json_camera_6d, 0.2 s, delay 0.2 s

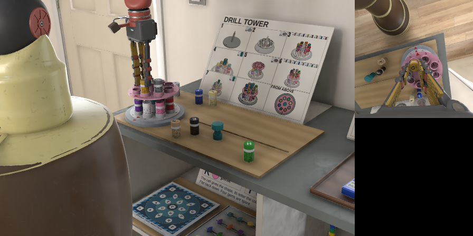R -98 -116 1298, 5 92 39, -54 -31 78, 25. Base. Camera 550, -5 -92 -40
{"arm": {"position": [-0.098, -0.116, 1.298], "rotation": [-0.840, 0.251, -0.480, -0.540, -0.307, 0.784], "gripper": 0.025}, "base": [0.000, 0.000, 0.000]}

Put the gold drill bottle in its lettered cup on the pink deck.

{"arm": {"position": [-0.098, -0.116, 1.298], "rotation": [-0.840, 0.251, -0.480, -0.540, -0.307, 0.784], "gripper": 0.036}, "base": [0.000, 0.000, 0.000]}
